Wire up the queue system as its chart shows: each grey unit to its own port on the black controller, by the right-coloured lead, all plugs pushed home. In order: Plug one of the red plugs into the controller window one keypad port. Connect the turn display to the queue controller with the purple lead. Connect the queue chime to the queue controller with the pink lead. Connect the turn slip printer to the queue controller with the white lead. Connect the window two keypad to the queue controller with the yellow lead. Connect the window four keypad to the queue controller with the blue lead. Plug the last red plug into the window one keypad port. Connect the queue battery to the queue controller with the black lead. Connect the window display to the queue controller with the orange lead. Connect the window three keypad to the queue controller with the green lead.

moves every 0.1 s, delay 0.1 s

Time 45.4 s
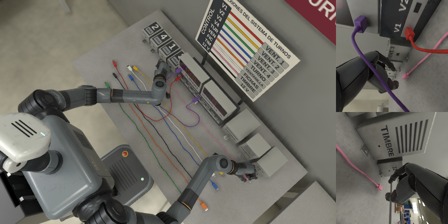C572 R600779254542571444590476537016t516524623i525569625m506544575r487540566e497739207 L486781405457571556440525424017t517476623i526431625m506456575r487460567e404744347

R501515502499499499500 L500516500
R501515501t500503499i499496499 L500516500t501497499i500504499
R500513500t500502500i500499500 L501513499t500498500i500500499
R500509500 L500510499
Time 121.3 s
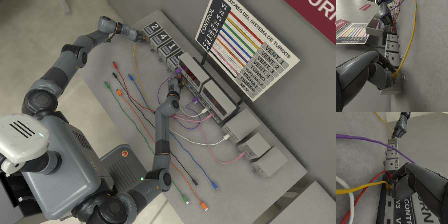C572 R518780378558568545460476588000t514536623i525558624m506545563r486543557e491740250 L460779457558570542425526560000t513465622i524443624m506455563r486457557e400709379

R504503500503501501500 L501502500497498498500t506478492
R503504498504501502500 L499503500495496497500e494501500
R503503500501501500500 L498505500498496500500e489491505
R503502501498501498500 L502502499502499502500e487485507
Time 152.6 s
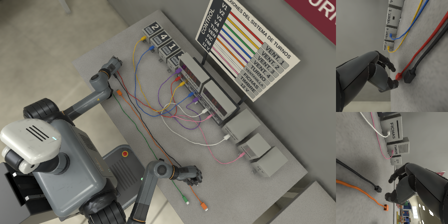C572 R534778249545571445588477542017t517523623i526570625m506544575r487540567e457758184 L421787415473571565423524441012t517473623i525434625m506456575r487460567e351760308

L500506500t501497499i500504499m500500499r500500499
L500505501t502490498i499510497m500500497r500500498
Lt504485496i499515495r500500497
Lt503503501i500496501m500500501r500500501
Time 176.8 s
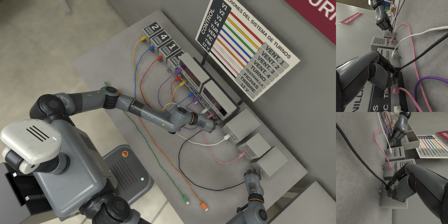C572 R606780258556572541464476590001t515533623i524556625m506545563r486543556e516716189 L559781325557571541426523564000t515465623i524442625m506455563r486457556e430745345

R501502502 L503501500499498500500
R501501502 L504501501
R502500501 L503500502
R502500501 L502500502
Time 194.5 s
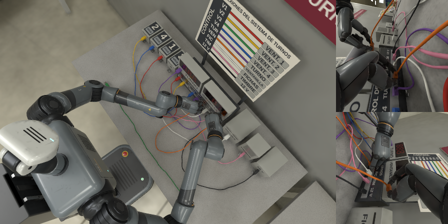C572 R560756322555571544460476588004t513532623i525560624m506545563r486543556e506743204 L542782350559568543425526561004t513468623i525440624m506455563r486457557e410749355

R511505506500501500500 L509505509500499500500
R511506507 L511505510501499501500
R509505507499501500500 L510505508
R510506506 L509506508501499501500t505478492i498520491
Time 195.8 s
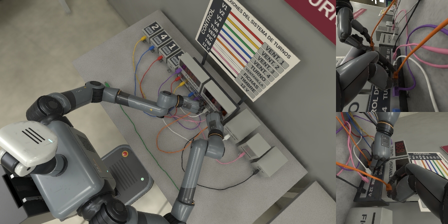C572 R561756323556571543461476589004t514531623i525560624m506545563r486543556e506743206 L543782350559568544424526560004t514469623i525441624m506455563r486457557e412749354

R501500501t500499500i500501500 L501500501t500501500i500499500
R500499500t500499500i500502500 L500498500t500501500i500499500
R499494499t500499500i500502500 L499493499t500502500i500498500
R497488498t500498500i500503500 L496487498t500502500i500498500
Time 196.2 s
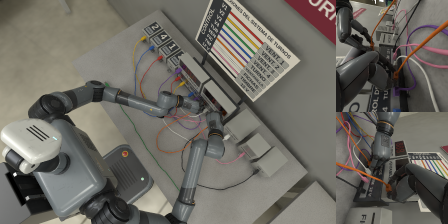C572 R561756323556571543461476589008t514529623i525562625m506545563r486543556e506743205 L543781350558568544424526560008t513471623i525438624m506455563r486457557e410749355

R495483496t502492500i501508500m500499504r500499504 L492481496t502507500i501492500m500501504r500502504
R493482493t503493500m500500506r500497506 L485479493500499500500t503506500m500502507r500503506
R487486484500503500500m500501507r500498507e491504487 L470481488500496500500m500501508r500502507
R481490474500506500500m500500506r500499506e481510479 L454485485499492500500t502502500m500500507r500501506
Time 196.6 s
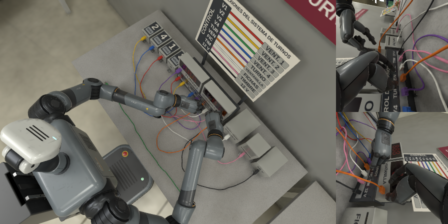C572 R559749321556571543462476589018t516523623i526569625m506544568r487541561e507742203 L538773348558568545424526559016t515477623i526431624m506457568r487459561e407748357

R477496465500509500500m500500505r500500504e473513473 L445484488499488500500m500500505r500500504e457518489
R476502461500511500500m500499504r500500503e466515472 L442482494500483500500e457517485
R479509462500515500500e458521478 L443480499500480500500i500499500m500500502r500500501
R482512463499520500500e451524487 L444479504499479500500r500500501
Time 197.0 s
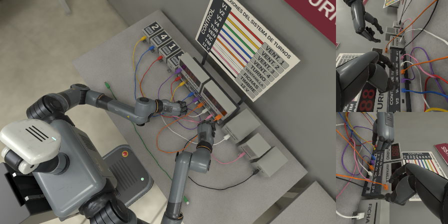C572 R549748305562570535475475594019t516522623i526570625m506544574r487540566e495747192 L514766343548569555414526543018t517478623i526430624m506457574r487460566e390755353

R483512462499522500500m500500501e447524492 L444479507499478501500
R483512461499523500500 L444480510500478501500
R483513460499523500500 L447484519500477501500
R484513460499522500500 L451489530500476501500
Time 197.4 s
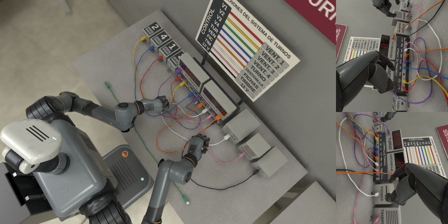C572 R542753288569571514506475597019t516522623i526570625m506544575r487540566e473757187 L490757347529569566405527514019t517478623i526429624m506456575r487460567e375759345

R484514461499522500500 L457495540500477501500
R484514461499523500500 L461500545499477501500
R484514462499523500500 L458505542499477501500e477496491
R484514461499522500500 L453509536500477501500e472494488
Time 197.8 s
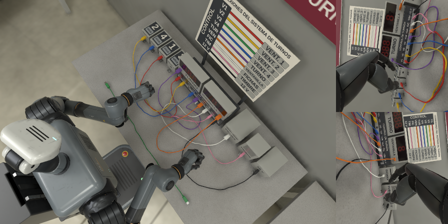C572 R535758269570571490538475589019t516522623i526570625m506544575r487540566e448760187 L470755364505571571405526481019t517478623i526429624m506456575r487460567e364759339

R484513461499522500500 L449513526500478501500e469493482
R485513460499523499500e458487500 L446516518500478501500e467493478
R485514460499523499500e467485496 L444518515500478501500e466491476
R485514460499522500500e477485491 L444518514500478501500e468489475
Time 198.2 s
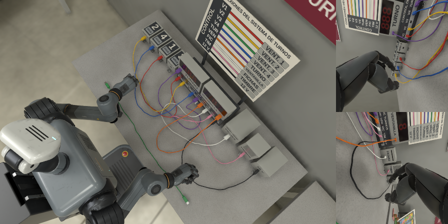C572 R528764251563571468565475572019t516522623i526570625m506544575r487540566e426755188 L447761374482571568416525452019t517478623i526429624m506456575r487460567e351756332

R486514461499522501500e484487491 L444518514500478501500e471487475
R487514464499522500500e490489492 L445519514500478501500
R490517470499519500500e491493497 L449525513500480501500
R492520477499514500500e491496502 L458530511500482501500
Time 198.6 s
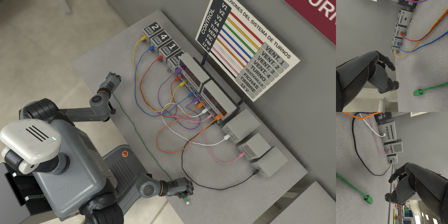C572 R522769235549571450584475548019t516522623i526570625m506544575r487540566e418749184 L422768380462571559435525428019t517478623i526429624m506456575r487460567e338750322

R495520487499509500500e495500504 L476531507500487501500
R499518497500505500500e505503500 L492527503500493501500
R501512501e511502495 L500517500
R501505500500501500500e510501494 L501507499500499500500
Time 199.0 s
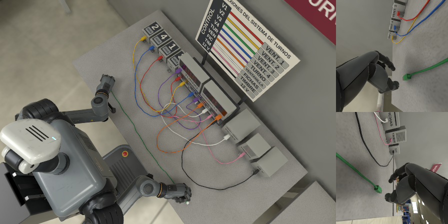C572 R521777230543571444589475537019t516522623i526570625m506544575r487540566e416748184 L412780382453571552447524419019t517478623i526429624m506456575r487460567e335749316

R500502499e506500496
L499501500
hold
hold
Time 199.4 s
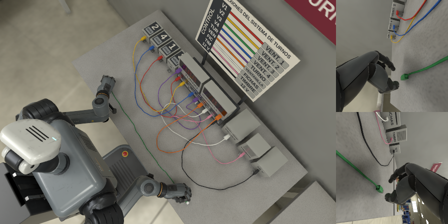C572 R521778230543571444590475537019t516522623i526570625m506544575r487540566e419748182 L413781382453571552448524418019t517478623i526429624m506456575r487460567e336750316

hold
R500500500
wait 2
R500506500499501501500t501505500i500496500 L500505498500505500500t500495500i500503500
R500512500 L499511496500510501500
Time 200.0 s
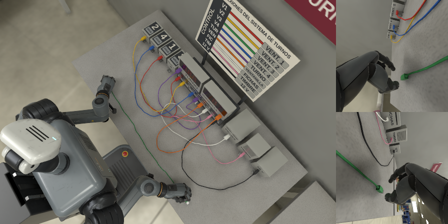C572 R521778230543571444590475537019t516522623i526570625m506544575r487540566e419749182 L413781382453571552447524418019t517478623i526429624m506456575r487460567e336750315

R500514500500501500500t500504500 L499514497500510501500
R500515500500501500500t500501500 L499514498500507500500t500498500i500503500
R500514500t500508498i499492498m500500498r500500499 L500512499t500501500i500499500
R500511500t500501500i500499500m500499500r500500501 L500510499t501495499i500504499m500500499r500500499
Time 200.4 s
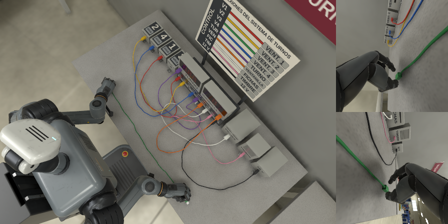C572 R521784230541571443590476536012t517526623i525566625m506544575r487540566e419750183 L412787381459571557437524426012t517473623i525432624m506456575r487460567e331744316

Rt500508498i499493498m500500499r500500499 Lt500499500i500500501m500500501r500501500
Rt502513497i499488496m500500497r500500497 L500504500t502497500i500503500m500499500r500500499
R500503500i499487496m500500497r500500497 Lt503489497i499510497m500500498r500500498
Rt501494502i500506502m500500502r500500501 Lt505480494i499519493m500500497r500500497
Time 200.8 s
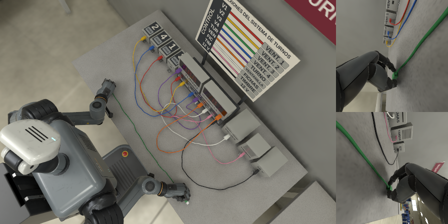C572 R520786230541571442590476536002t516533622i525560623m506544573r487540565e419750183 L412789380459571558437524426009t514471623i525434625m506456575r487460566e331744316

Rt502492502i501508502m500500503 Lt505484496i499514495m500500497r500500497
Rt502501500i500501500m500500502 L500501501t504485495i499514494m500500497r500500497
R500503500t503512497i499487496m500500498r500500498 Lt504484495i499516494m500500497r500500497
Rt504520493i498477491m500500497r500500497 Lt504483494i499517493m500500497r500500497
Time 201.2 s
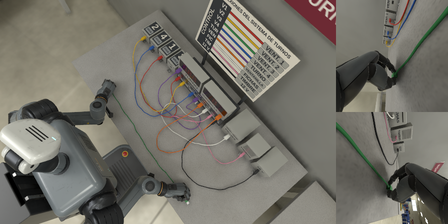C572 R521786230541570442590476536005t515532622i525565624m506544574r487540566e419750183 L412789380459571558437524426000t515465621i525441622m506456571r487460563e331744316

Rt504520493m500500497 Lt504482494m500500497r500500497
Ri498480491m500500497r500500497 L500501501500500500500i499518493m500500497
Rm500500497r500500497 Lt505481493m500500497r500499498
Rm500500497
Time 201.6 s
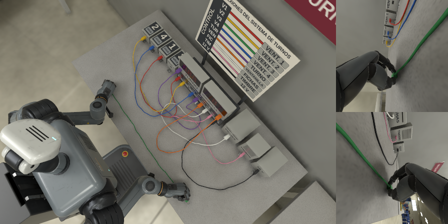C572 R521786230542570443590476536000t515537621i525560624m506544571r487540563e419750183 L413789380460571558437524426000t514464622i525441623m506456568r487460559e331744316

Ri498479492m500500497r500500497 Lm500500497r500499498
R499501500 L499500501
R499498500t505518493i498479491m500500497r500501497 L499497501
R500494499 L500492501t506483494i499516493m500499499r500499499
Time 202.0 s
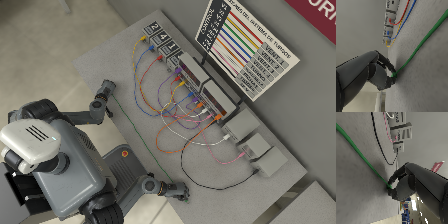C572 R521786230542571443590476536000t514537622i525560624m506544567r487541559e419750183 L413789380460571558437524426000t513464622i525441623m506456564r487459557e330744316

R500489499t505514495i499484493m500500497r500501498 L500487500t505490497i499510496
R500486500t504506499i499491497m500501498r500501499 L500486500t505494499i499505498r500499499
R500486500i499492497m500501498r500501499 L499486500r500499500
R501488500r500501499 L499488500
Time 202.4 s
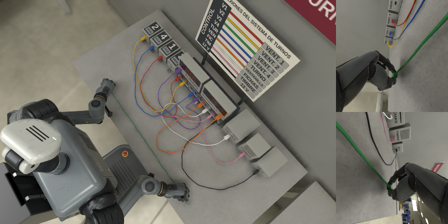C572 R520782230541571443590477536000t514536622i525559624m506544564r487542557e419750184 L413784381460571558437524426001t514465622i525441623m506455563r486458556e330744316

R500494500 L500494500t502492498i499508498
R500498500
L500500500
hold
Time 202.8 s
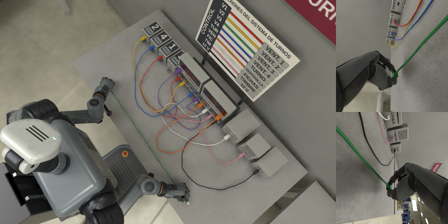C572 R520779230541571443590477536001t515534623i525559624m506545563r486543556e418750184 L413781381460571558437524426001t515466623i525440624m506455563r486457556e330743316

Lt502491497i499508497
hold
hold
hold
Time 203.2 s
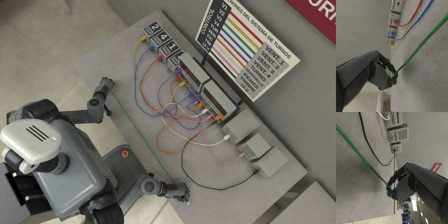C572 R520779230541571442590477536001t515534623i525559624m506545563r486543556e418750184 L412781381460571558437524426001t515465622i525441624m506455563r486457556e330743316

hold
R497489505500498500500 L502492498500502500500
R494477513500496500500 L504484496500504500500
R496473530500491500500 L510478494499506500500e497495508
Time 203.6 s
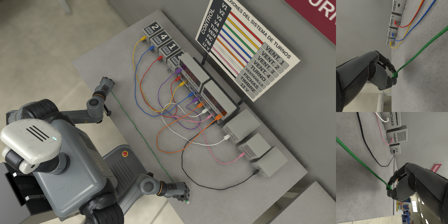C572 R520776231542571443590477538001t515534623i525559624m506545563r486543556e418749184 L413779380461571559435524428001t515465622i525441624m506455563r486457556e329743316

R501474546500485499500 L517476495499509499500
R506478555500481500500e529521514 L524482500499515500500
R509482559501480500500t503511497i499491497e534524518 L528491505498519501500
R510484560501480500500t503514495i499488495 L532496508498521500500t502490498i499510497
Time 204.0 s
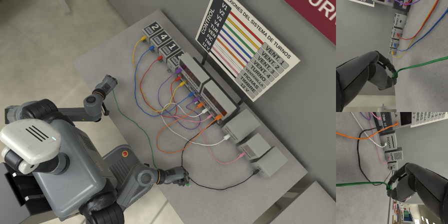C572 R521766252554570454579476557001t515534623i525559624m506545563r486543556e425755188 L422771379472572563423523440001t515465622i525441624m506455563r486457556e328741321

R507485560501480500500t503516494i499486494 L535498510498522500500t502487497i499512496
R497488560501479500500t504518493i499484493 L537499511499522500500t503485495i499514494
R486492559501478500500t505519493i499481492 L538500511499523500500t504483494i499516493e508489535
R474495555501478500500t505520492i498480491 L538501511498523500500t505481493i499519492e509485538
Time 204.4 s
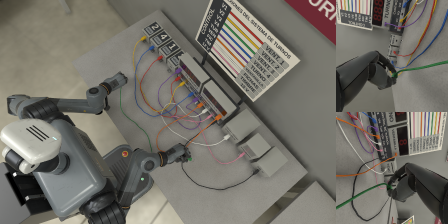C572 R522760278565570473558476577000t514536622i525559624m506545563r486543556e439764199 L438770384492573568408521467000t513464623i525441624m506455563r486457556e330738333

R467499552501479500500 L537501511498522500500t505479492i498520491
R471503554501479500500t506520492e518504511 L537501511498522500500t506479492
R480506557501478500500e531505515 L537501512498523501500
R492509559501479500500e543504519 L538501512498523501500
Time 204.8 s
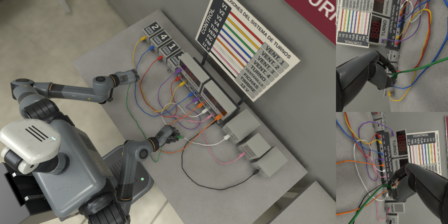C572 R510760303571570495531475592000t513536622i525559624m506545563r486543556e446766205 L455770388514575565402519498000t512464622i525442624m506455563r486457556e336732349

R501512560501479500500e544502524 L539501512498522500500
R505512560501479501500e539499528 L538501512497522500500
R505512559501480501500e536496529 L537501512497523500500
R505511556501481501500 L533500512498521501500
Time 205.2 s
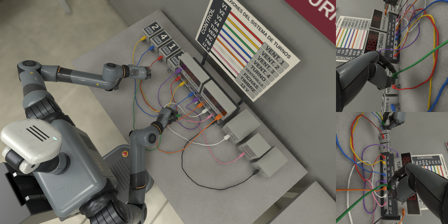C572 R510764330570570517502475597000t513537622i525559624m506545563r486543556e464767216 L472770393533577555406519530000t512464622i525442624m506455563r486457556e346721366

R506511552501482501500 L529501511498519501500
R509511551501483501500 L527502513500516499500t508480492i498520491
R512511553501482501500 L528502516502513496500
R516510545501485501500t508519493 L524504515504510494500
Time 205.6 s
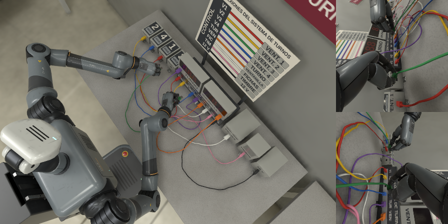C572 R513769354563570534476475594000t513537622i525559624m506545563r486543556e479763229 L486771399547577544417520553000t512463622i525442624m506455563r486457556e361708378

R520508529501491501500 L518505512504506494500
R516505514 L510504506503503496500
R509502504 L504501502502502498500t508487496i499514494
R503501500t507516494i498483493 L501500501t508493498i499508497
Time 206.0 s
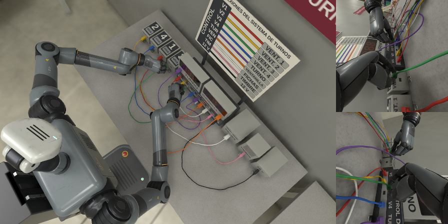C572 R519772366558570542466475591000t514536622i525559624m506545563r486543556e489757238 L493772403556571544424522561000t512463622i525441624m506455563r486457556e369709380

Rt507509497i499490496
Rt506507498i499492497
Rt505507498i499492497 L500500500t503491498
R500500500
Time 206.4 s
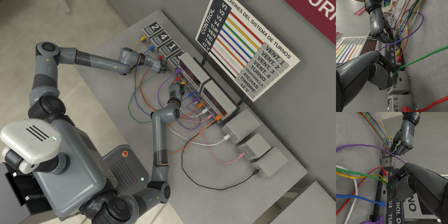C572 R520772366558570542466474590001t517535622i525560624m506545563r486543556e490757239 L493772403556570544424522561001t517466623i525440624m506455563r486457556e370709381

Rt502508498
hold
hold
R501505500 L500506500
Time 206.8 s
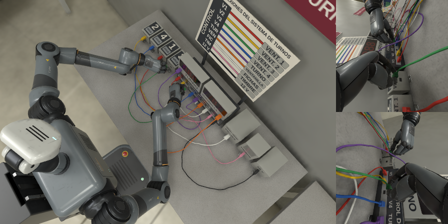C572 R520772366558570542466474590002t517534623i525560624m506545563r486543556e490757239 L494772403556570544424522561001t517466623i525440624m506455563r486457556e370709381

R502510500 L500511500t501490497
R502513500 L501514501
R502513500 L502513501
R503509501 L502510501
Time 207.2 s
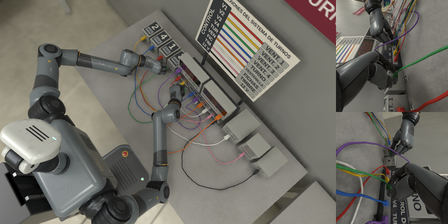C572 R520777366558570542466474590002t517534623i525560624m506545563r486543556e489757239 L494777404556571544424522561001t515465623i525440624m506455563r486457556e370712380

R503505502 L503506501
R502502504 L504504501
R502502504t501509497 L504502501
L503500500
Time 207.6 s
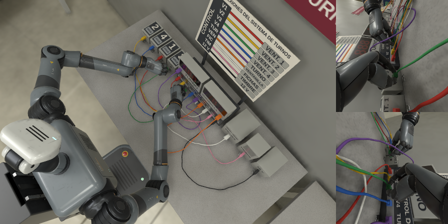C572 R522779367558570542466474590002t517534623i525560624m506545563r486543556e488757240 L495780404556570544424522561001t515465623i525440624m506455563r486457556e372715380

hold
hold
hold
hold
R502502500501497500500 L500502501498500499500
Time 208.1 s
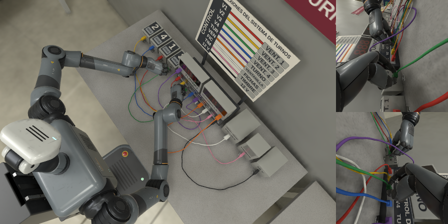C572 R522779368558570542466474590001t516535622i525560624m506545563r486543556e488757240 L496780404556570544424522561001t515465623i525440624m506455563r486457556e373715380

R503503501501495500500 L501503502497500498500
R503502501 L503502502498500498500
R502500502 L503501501
R501500502 L502500501
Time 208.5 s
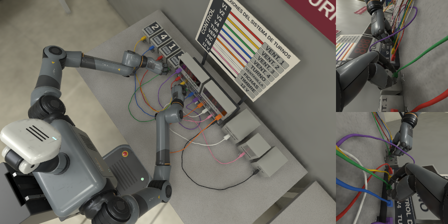C572 R523780368556569545462474589001t516535622i525560624m506545563r486543556e491756239 L496781405557571542424526560001t515465623i525440624m506455563r486457556e374716380

R502499502500499500500 L502499501
R503499502 L503500502
R504500503 L504500503
R505501503500501500500t501509497 L505500503t502490497i499510497
